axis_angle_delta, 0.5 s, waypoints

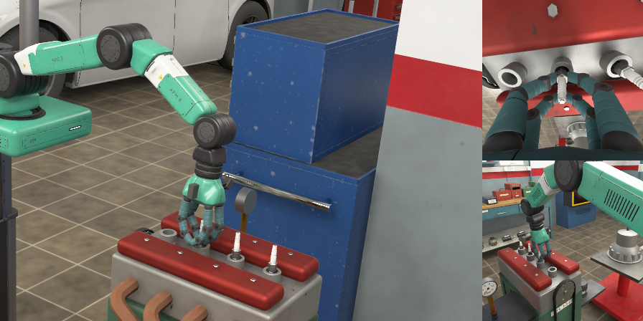R 692 -67 973, -1 -12 -99, 100 -9 0, 8, tips 18 -12 146, 18 12 146, -18 4 145, -18 -4 145. Camera 1584 -1434 1754, -47 81 -34, 84 53 9

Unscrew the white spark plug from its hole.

position: 1.6 0.5 0.2; rotation: 0.00 0.00 1.00 60.0; gripper: 0.0; thumb: 0.0 3.3 -2.2; index: 0.0 -4.7 -3.6; middle: 0.0 -4.1 -3.5; ring: 0.0 4.1 -3.5
